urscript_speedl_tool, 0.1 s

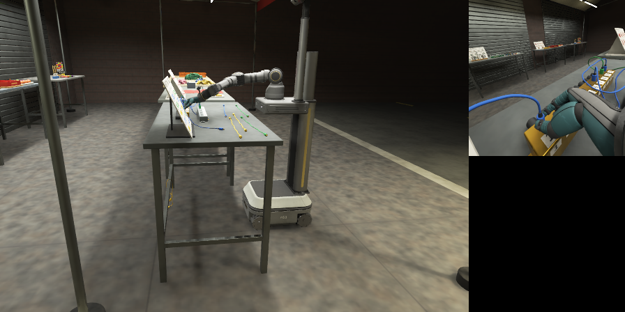R -309 302 1900, -60 64 -48, -60 4 80, 1, tips 15 30 104, 15 50 106, 6 38 52. Base. Camera 1203, 1 31 95, 100 -2 0

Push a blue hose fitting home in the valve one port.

speedl(in_tool([0.000, 0.000, 0.000, 0.00, 0.00, 0.00]), a=5)
rq_move(255)
set_thumb([0.000, 0.000, 0.000])
set_index([0.000, 0.000, 0.000])
set_middle([0.000, 0.000, 0.000])
set_base([0.000, 0.000, 0.00])
